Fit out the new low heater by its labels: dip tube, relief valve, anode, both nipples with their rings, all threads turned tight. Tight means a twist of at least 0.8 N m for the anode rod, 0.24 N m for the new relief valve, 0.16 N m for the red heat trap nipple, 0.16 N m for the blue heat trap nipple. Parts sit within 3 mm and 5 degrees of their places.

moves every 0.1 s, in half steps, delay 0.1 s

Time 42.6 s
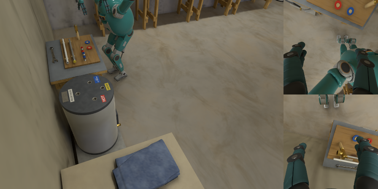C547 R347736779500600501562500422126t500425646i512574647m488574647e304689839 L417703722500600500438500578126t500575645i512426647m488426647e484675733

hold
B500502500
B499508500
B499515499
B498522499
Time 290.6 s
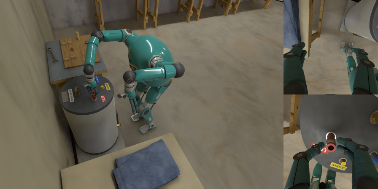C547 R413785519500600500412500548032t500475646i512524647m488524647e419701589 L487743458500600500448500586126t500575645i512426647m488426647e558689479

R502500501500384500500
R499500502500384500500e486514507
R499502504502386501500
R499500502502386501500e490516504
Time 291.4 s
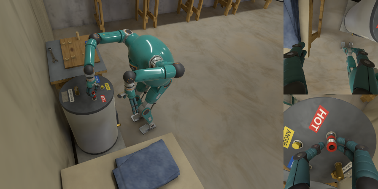C547 R413785520500600500469500405032t500475646i512524647m488524647e413709592 L487743458500600500448500586126t500575645i512426647m488426647e558689479

R498500499502384501500
R498500499501386503500
R500502500500384500500e492516503
R498498499500384500500
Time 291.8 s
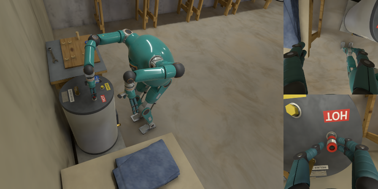C547 R412785519500600500563500422032t500475646i512524647m488524647e411712593 L487743458500600500448500586126t500575645i512426647m488426647e558689479

R498500499502386501500e497512501
R498500499502386501500
R501500498500384500500e497510503
R501502498500382500500
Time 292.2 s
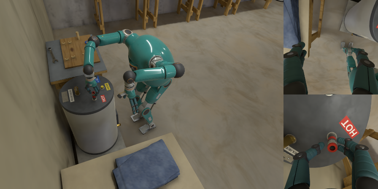C547 R412784519500600500600500500032t500475646i512524647m488524647e411715593 L487743458500600500448500586126t500575645i512426647m488426647e558689479

R501500498499384502500e497508501
R501500498500386500500
R501500498502386501500
R503502499502386501500t500509500i500491500m500491500e501508498
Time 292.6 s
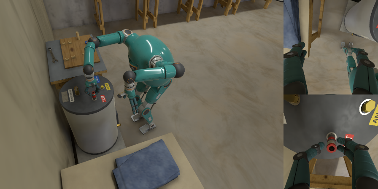C547 R412785519500600500572500569032t500475646i512524647m488524647e410718593 L487743458500600500448500586126t500575645i512426647m488426647e558689479

R501500498499384502500t500504499i500497499m500497499
R501498498499410502500t500514495i500489497m500489497
R500500500500458500500t500506500i500494500m500495500
Rt500499501i500496501m500501501
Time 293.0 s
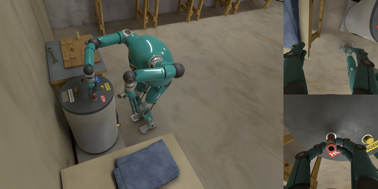C547 R412784518500600500518500598018t500482645i512516646m488518647e410719593 L487743458500600500448500586126t500575645i512426647m488426647e558689479

Rt500504499i500499500m500497499
R502502501500500500500t500516492i500490495m500487495
R500502500500526500500t500521490i500487494m500484494e502492501
R500500500500572500500m500485494
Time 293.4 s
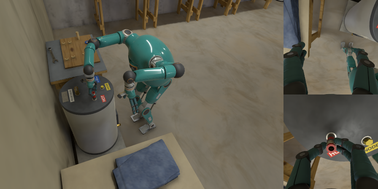C547 R412785518500600500526500597016t500483645i512515645m488517646e410719593 L487743458500600500448500586126t500575645i512426647m488426647e558689479

R500500500500604500500t500522489i500486494m500482493
R500500500498614499500e501490503
R499500502498616499500
R499498502498616499500e501484503
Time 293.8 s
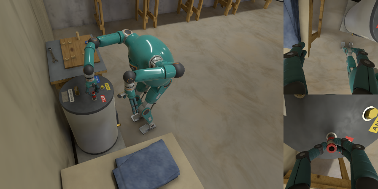C547 R412785519500600500589500546015t500483644i512515645m488517646e410717593 L487743458500600500448500586126t500575645i512426647m488426647e558689479

R500498500498616499500
R500500500500614500500
R500498500500614500500t500524488i500483493m500480492e505488498
R500498500500616500500t500527485i500481491m500478490
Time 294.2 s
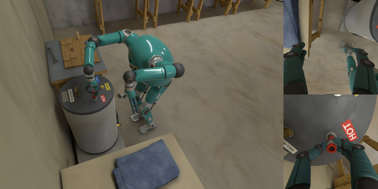C547 R412785519500600500592500462015t500483644i512515645m488517646e411714593 L487743458500600500448500586126t500575645i512426647m488426647e559689479

R500500500498616499500e504482500
R498498499498616499500
R498498499500614500500t500526486
R498498499500616500500e508482497
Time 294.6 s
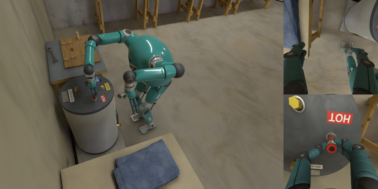C547 R413785519500600500530500405015t500484644i512515645m488517646e412712593 L487743458500600500448500586126t500575645i512426647m488426647e559689479

R498498499500616500500
R498498499500616500500e508484497
R498498499500616500500
R498498499500616500500e510480496 Le499498502
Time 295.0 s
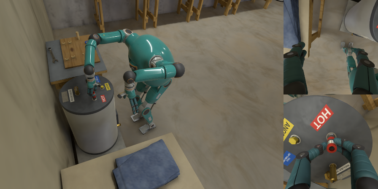C547 R413785519500600500446501416015t500484644i512515645m488517646e414708592 L487743458500600500448500586126t500575645i512426647m488426647e559688479

R498498499500616500500
R497498501500616500500e512480496
R497498501500616500500
R497498501500616500500
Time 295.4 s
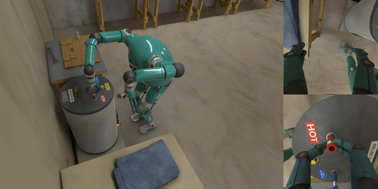C547 R413785518500600500400500499015t500484644i512515645m488517646e416705590 L487743458500600500448500586126t500575645i512426647m488426647e558689479

R497498501500616500500e516480493
R497498501500616500500
R499498502500616500500e518478492
R499498502500616500500
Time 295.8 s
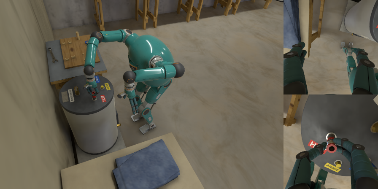C547 R413785518500600500427500569015t500484644i512514645m488517646e420701589 L487743458500600500448500586126t500575645i512426647m488426647e558689480

R499498502500590500500t500514494i500490496m500488496
R499498502500542500500t500501500i500499500m500499500
Rt500499500i500501500m500501500
R502498501t500498500i500503500m500503500
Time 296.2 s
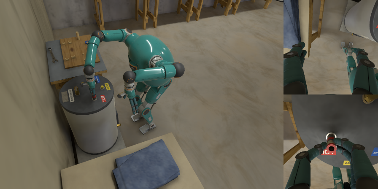C547 R413785518500600500461500592018t500481645i512515646m488518646e421699588 L487743458500600500448500586126t500575645i512426647m488426647e558688480

Rt500497500i500504500m500504500
hold
Rt500498500i500503500m500502500
hold
Ri500502500
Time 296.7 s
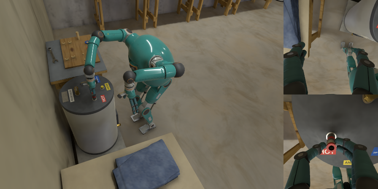C547 R413785518500600500460500592026t500478645i512520646m488522646e421699588 L487743458500600500448500586126t500575645i512426647m488426647e558688480

Rt500498500i500503500m500501500
R500500500500474500500i500503500
R502500501500428500500t500498501i500503501m500502501e490510504
R501500503500396500500t500498501
R501500503502386501500e486514507
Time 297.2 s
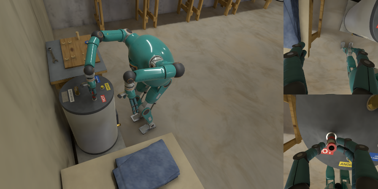C547 R413785519500600500423500564031t500476645i512524646m488524647e419701589 L487743458500600500448500586126t500575645i512426647m488426647e558689479

R499500502502384501500
R501502503500382500500e485516505
R499500502500386500500
R499498502500386500500
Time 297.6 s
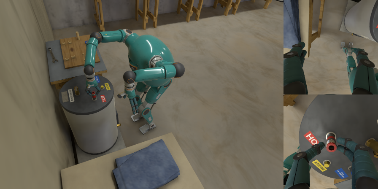C547 R413785519500600500400500492032t500475646i512524647m488524647e416704591 L487743458500600500448500586126t500575645i512426647m488426647e558688480

R499502502500386500500e490514504
R499500502500384500500
R499500502501384503500
R497500501501386503500e492514503
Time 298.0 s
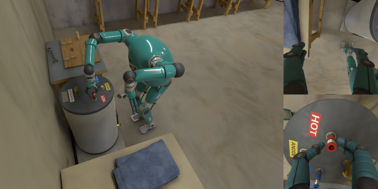C547 R413785519500600500442500418032t500475646i512524647m488524647e413708592 L487743458500600500448500586126t500575645i512426647m488426647e558689480

R498500499500384500500
R498500499500384500500
R497500501502384501500e496512500
R498500499502384501500
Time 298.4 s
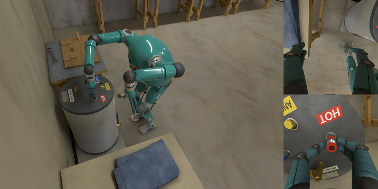C547 R413785519500600500526500403032t500475646i512524647m488524647e412712593 L487743458500600500448500586126t500575645i512426647m488426647e558689480

R499500497500384500500
R498502499500384500500e496512500
R498500499501384503500
R501500498501384503500
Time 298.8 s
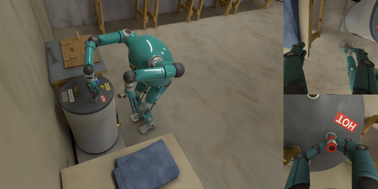C547 R412785519500600500595500469032t500475646i512524647m488524647e411714593 L487743458500600500448500586126t500575645i512426647m488426647e558688480

R501502498500384500500e496514499
R499500497500384500500
R501498498500384500500e499508497
R503500499502384501500
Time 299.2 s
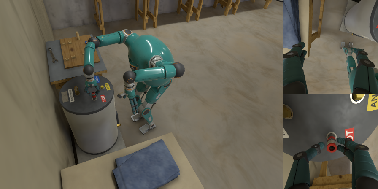C547 R412785519500600500585500553032t500475646i512524647m488524647e410717593 L487743458500600500448500586126t500575645i512426647m488426647e558689480

R503500499502384501500t500509500i500492500m500491500e501508498
R501502498500384500500t500504499i500498500m500497499
R501500498500410500500t500514495i500490497m500489496
R500500500500456500500t500506500i500495500m500494500
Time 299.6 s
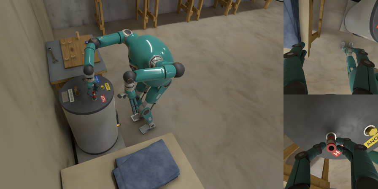C547 R413785518501600500526500596022t500480645i512520647m488519647e410720593 L487743458500600500448500586126t500575645i512426647m488426647e558689480

Rt500499501m500501501
Rt500503499i500498500m500497499
Rt500516492i500489495m500487494
R500502500500528500500t500527485i500482491m500479490e502490501
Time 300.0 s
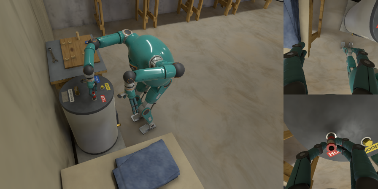C547 R413785518500600500515500599019t500481645i512517647m488518646e410720593 L487743458500600500448500586126t500575645i512426647m488426647e558689480

R500500500500574500500t500529484i500480490m500478490
R499498502500604500500i500480492m500477491
R499498502500614500500t500528485m500477490e503488499
R499498502498616499500
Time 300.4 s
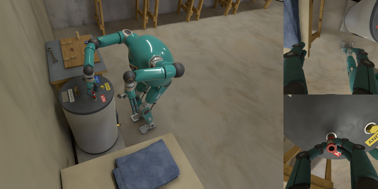C547 R412785519500600500575500566015t500484644i512515645m488517646e410718593 L487743458500600500448500586126t500575645i512426647m488426647e558689480

R499498502498618499500
R500498500500616500500e504486500
R500498500500616500500
R500498500500616500500
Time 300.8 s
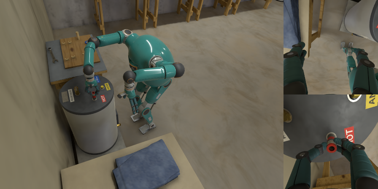C547 R412785519500600500599500484015t500484644i512515646m488517646e411715593 L487743458500600500448500586126t500575645i512426647m488426647e558689480

R500498500500616500500e505486498
R500498500499616502500
R500498500497616501500e504480500
R498498499498616499500
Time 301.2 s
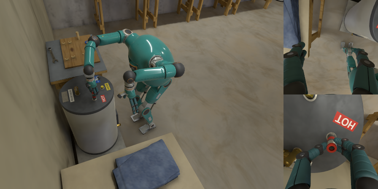C547 R413785519500600500551500414015t500484644i512515646m488517646e412712593 L487743458500600500448500586126t500575645i512426647m488426647e558688480

R498498499500616500500e507484498
R498498499500616500500
R498498499500618500500e507486494
R498498499500618500500
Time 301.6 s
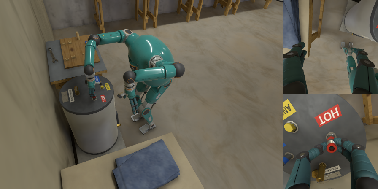C547 R413785519500600500466500406015t500484644i512515646m488517646e413710592 L487743458500600500448500586126t500575645i512426647m488426647e558688480

R498498499500616500500e513480494
R498498499500616500500
R498498499500616500500e512482496
R498498499500616500500
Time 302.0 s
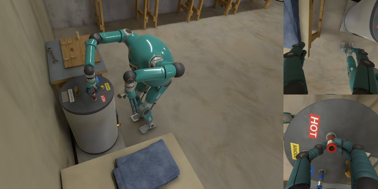C547 R413785519500600500406500467015t500484644i512515646m488517646e416706591 L487743458500600500448500586126t500575645i512426647m488426647e558689479

R498498499500616500500e515480495
R497498501500616500500
R497498501500616500500
R497498501500616500500e516482493
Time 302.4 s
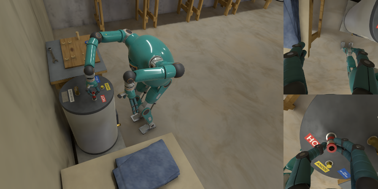C547 R413785518500600500409500542015t500484644i512515646m488517646e418703589 L487743458500600500448500586126t500575645i512426647m488426647e558689479

R497498501498614499500
R498498499498590499500t500515494i500490496m500488496
R500498500500544500500t500500499i500500501m500499500
R500498500500512500500t500499500i500502500m500501500
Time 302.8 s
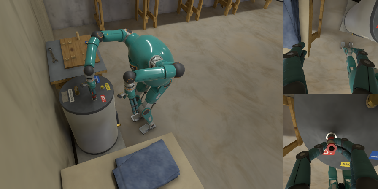C547 R413785518500600500461500592017t500483644i512516646m488517646e421700588 L487743458500600500448500586126t500575645i512426647m488426647e558688480

Rt500498500i500503500m500503500
Rt500497500i500504500m500503500
Ri500504500m500503500
Rt500497500m500503500
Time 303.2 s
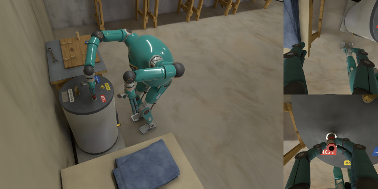C547 R413785518500600500462500592023t500480645i512519646m488520646e421700588 L487743458500600500448500586126t500575645i512426647m488426647e558688480

Ri500503500
Rt500497500i500503500
Rm500501500
R502500501500474500500t500498501i500502500m500501500e499502497
R501500503502426501500
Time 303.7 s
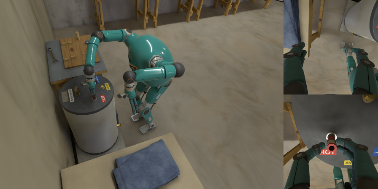C547 R413785518500600500459500591030t500476645i512523646m488523646e421700588 L487743458500600500448500586126t500575645i512426647m488426647e558689479

R501500503502394501500e487514506
R499500502500386500500
R499500502500384500500e484516509
R501500503500384500500
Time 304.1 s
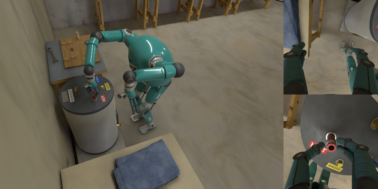C547 R413785519500600500404500527031t500475646i512524646m488524646e417703590 L487743458500600500448500586126t500575645i512426647m488426647e558689479

R502502501502384501500e490514509
R499502502502384501500
R499500502500384500500e488514508
R499498502500384500500
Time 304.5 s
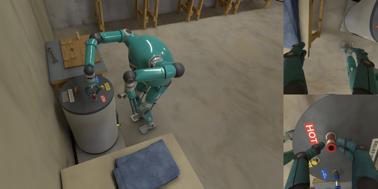C547 R413785519500600500418500443031t500475646i512524646m488524646e415707591 L487743458500600500448500586126t500575645i512426647m488426647e558689479

R499500502500384500500
R497500501500386500500e492514503
R497502501499384502500
R498500499501384503500
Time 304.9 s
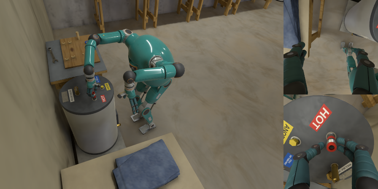C547 R413785519500600500492500400031t500475646i512524646m488524646e412710593 L487743458500600500448500586126t500575645i512426647m488426647e558689479

R498500499502382501500e496516500
R498500499500384500500
R498500499500384500500e495512502
R498502499502384501500
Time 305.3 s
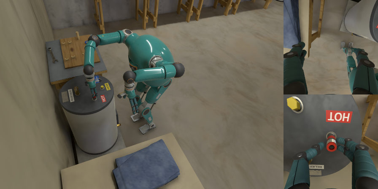C547 R412785519500600500564500423031t500475646i512524646m488524646e411714593 L487743458500600500448500586126t500575645i512426647m488426647e558689479

R499498497501384503500e500506500
R501500498500386500500
R501500498500386500500
R500504500502384501500e498512499
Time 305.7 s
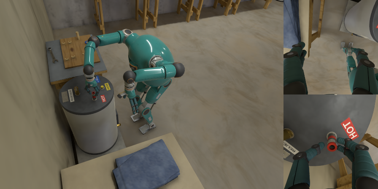C547 R412785519500600500599500511031t500475646i512524646m488524646e410717593 L487743458500600500448500586126t500575645i512426647m488426647e558688480

R501500498499384502500
R501498496500384500500e500506500
R501498498502384501500t500509500i500492500m500492500
R503500499502384501500t500503499i500498500m500498500
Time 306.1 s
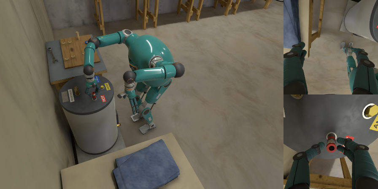C547 R412785518500600500554500584029t500477646i512523646m488523646e410718593 L487743458500600500448500586126t500575645i512426647m488426647e558688480

R503502499500412500500t500513496i500491498m500491498
R500502500500456500500t500505500i500495500m500495500e500498500
Rt500498501i500496501m500499501
Rt500505498i500496499m500496499
